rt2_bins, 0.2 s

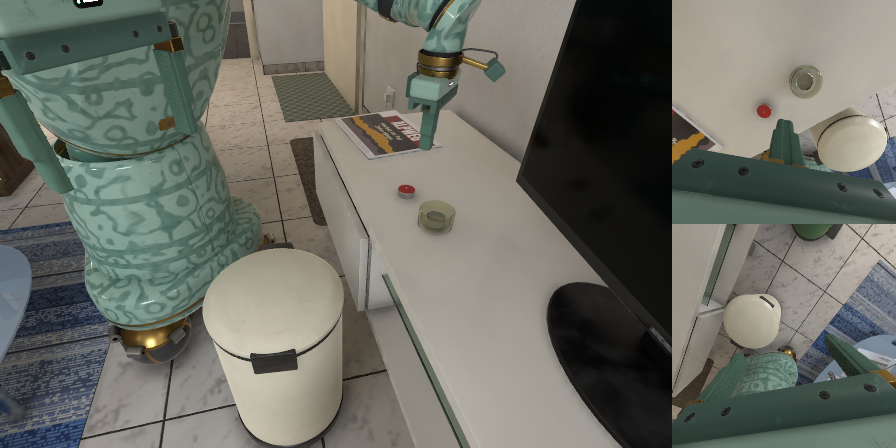R 483 -250 722, 1 1 -100, 0 -100 -1, 110. L 599 206 569, -1 0 -100, 0 -100 0, 0. Camera 788 -399 855, -43 67 -61, 85 53 -1

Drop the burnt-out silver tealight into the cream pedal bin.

0 123 122 133 128 128 128 0 146 113 104 128 128 128 255
